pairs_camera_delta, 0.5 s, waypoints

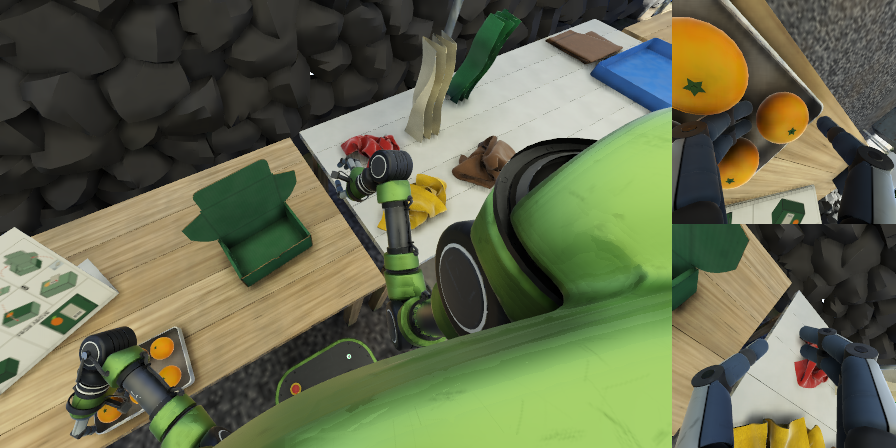R 16 -147 831, -38 -37 85, 32 -91 -26, 34, tips 0 -26 146, 12 25 146, -12 25 147. L -569 463 696, -26 69 67, -32 59 -74, 72, tips 0 46 146, 12 -42 146, -12 -44 147. Base. Head -29 60. Camera 1669, 0 -49 -87

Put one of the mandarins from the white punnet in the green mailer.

R: position x=-1 y=+0 z=+0 grip=+1 thumb thumb_x=+0 thumb_y=+0 thumb_z=+0 index index_x=+0 index_y=+0 index_z=+1 middle middle_x=+0 middle_y=+0 middle_z=+0 | L: position x=+1 y=+3 z=+2 rotation rx=-0.7 ry=-0.2 rz=+0.2 grip=-38 thumb thumb_x=+0 thumb_y=-14 thumb_z=+0 index index_x=+0 index_y=+12 index_z=+1 middle middle_x=+0 middle_y=+13 middle_z=+0
